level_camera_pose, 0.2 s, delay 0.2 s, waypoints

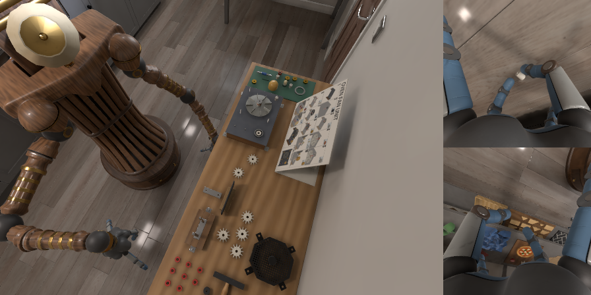R -476 1200 28, 0 100 0, 70 0 72, 44, tips 0 -32 179, 146 0 157, 0 32 179, -146 0 157. L -68 1909 792, 0 100 0, 15 0 99, 27, tips 0 24 178, 145 0 158, 0 -23 177, -145 0 158. Base. Camera 1938, -2 91 41, 100 2 0
R381800257500600500570500572044t500500500i500500500m500500500r500500500 L483977448500600500515500599027t500500500i500500500m500500500r500500500 B500500500

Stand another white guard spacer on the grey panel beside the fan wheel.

R381800257500600500570500572043t500501500m500499500 L485980447500600500516500599022t500496499i498500501m500505498r501500501
